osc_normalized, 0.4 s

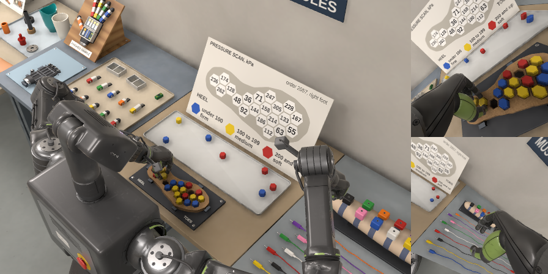R 423 -332 359, -18 3 -98, 98 -2 -18, 38, tips 15 21 124, 24 73 125, 6 73 125, -10 40 66, -21 39 59. L 392 234 36, -1 0 -100, -100 -2 1, 9, tips 15 -29 125, 15 -61 126, 7 -44 72, -10 -40 64, -21 -39 58. Base. Camera -285 -708 1373, 48 51 -71, 70 -71 -4

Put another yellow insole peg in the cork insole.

[0.000, 0.000, 0.000, 0.000, 0.000, 0.000, 0.22, 0.000, 0.000, 0.000, 0.000, 0.000, 0.000, 0.000, 0.000, 0.000, 0.000, 0.000, 0.000, 0.000, 0.000, 0.000, -0.002, -0.004, 0.043, 0.000, 0.000, 0.000, 0.90, 0.000, 0.000, 0.000, 0.000, 0.000, 0.000, 0.000, 0.000, 0.000, 0.000, 0.000, 0.000, 0.000, 0.000, 0.000, 0.000, 0.000, 0.000]
